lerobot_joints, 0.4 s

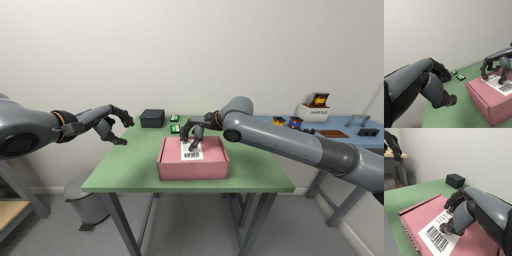R joints 70 61 -55 116 78 -50 54, 571 22 106, -10 46 -88, 88 46 14, 38, tips 15 15 124, 26 70 125, 6 70 124, -13 40 67. L joints 100 120 -82 132 -91 32 -130, 497 201 194, 42 -38 -82, -89 -3 -45, 45, tips 17 -16 123, 26 -77 124, 6 -78 124, -13 -41 66. Torso joints 482. Base. Head 0 30. Camera 139 1 412, 87 1 -50, 1 -100 0
{"right_j1.pos": 70.1, "right_j2.pos": 60.5, "right_j3.pos": -54.6, "right_j4.pos": 116.4, "right_j5.pos": 77.7, "right_j6.pos": -49.5, "right_j7.pos": 54.0, "right_grip.pos": 40, "right_thumb_x.pos": 14.5, "right_thumb_y.pos": 15.4, "right_thumb_z.pos": 123.7, "right_index_x.pos": 25.6, "right_index_y.pos": 69.9, "right_index_z.pos": 124.6, "right_middle_x.pos": 5.6, "right_middle_y.pos": 70.4, "right_middle_z.pos": 124.4, "right_ring_x.pos": -13.1, "right_ring_y.pos": 40.5, "right_ring_z.pos": 66.9, "left_j1.pos": 100.4, "left_j2.pos": 120.4, "left_j3.pos": -82.4, "left_j4.pos": 131.7, "left_j5.pos": -90.7, "left_j6.pos": 32.2, "left_j7.pos": -129.5, "left_grip.pos": 47, "left_thumb_x.pos": 16.7, "left_thumb_y.pos": -15.9, "left_thumb_z.pos": 122.9, "left_index_x.pos": 26.3, "left_index_y.pos": -77.5, "left_index_z.pos": 124.4, "left_middle_x.pos": 5.6, "left_middle_y.pos": -77.7, "left_middle_z.pos": 124.2, "left_ring_x.pos": -13.1, "left_ring_y.pos": -40.6, "left_ring_z.pos": 66.5, "t1.pos": 481.9, "forward.pos": 0.0, "left.pos": 0.0, "turn_left.pos": 0.0, "pan.pos": 0.4, "tilt.pos": 29.8}

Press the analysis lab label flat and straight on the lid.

{"right_j1.pos": 69.4, "right_j2.pos": 63.3, "right_j3.pos": -55.8, "right_j4.pos": 122.3, "right_j5.pos": 74.6, "right_j6.pos": -48.2, "right_j7.pos": 59.2, "right_grip.pos": 35, "right_thumb_x.pos": 17.8, "right_thumb_y.pos": 19.5, "right_thumb_z.pos": 123.8, "right_index_x.pos": 25.5, "right_index_y.pos": 70.0, "right_index_z.pos": 124.6, "right_middle_x.pos": 5.6, "right_middle_y.pos": 70.4, "right_middle_z.pos": 124.4, "right_ring_x.pos": -13.2, "right_ring_y.pos": 40.5, "right_ring_z.pos": 67.0, "left_j1.pos": 100.5, "left_j2.pos": 120.3, "left_j3.pos": -82.3, "left_j4.pos": 131.5, "left_j5.pos": -90.4, "left_j6.pos": 32.3, "left_j7.pos": -129.8, "left_grip.pos": 47, "left_thumb_x.pos": 16.8, "left_thumb_y.pos": -15.9, "left_thumb_z.pos": 122.9, "left_index_x.pos": 26.3, "left_index_y.pos": -77.5, "left_index_z.pos": 124.4, "left_middle_x.pos": 5.6, "left_middle_y.pos": -77.8, "left_middle_z.pos": 124.2, "left_ring_x.pos": -13.4, "left_ring_y.pos": -40.7, "left_ring_z.pos": 65.9, "t1.pos": 479.4, "forward.pos": 0.0, "left.pos": 0.0, "turn_left.pos": 0.0, "pan.pos": 0.4, "tilt.pos": 29.9}
